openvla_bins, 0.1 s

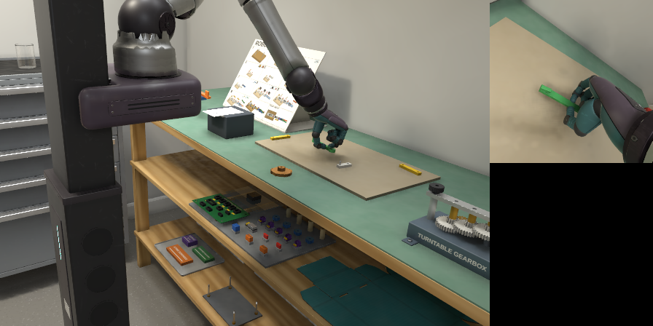R 237 -36 1302, -4 93 35, 94 -9 34, 2, tips 18 34 106, 19 58 108, 6 45 63, -10 43 56, -22 42 51. Base. Camera 1301, 4 -93 -36

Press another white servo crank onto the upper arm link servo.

128 133 130 128 128 128 0 128 128 128 128 128 128 128 128 128 128 128 128 128 128 128 128 128 128
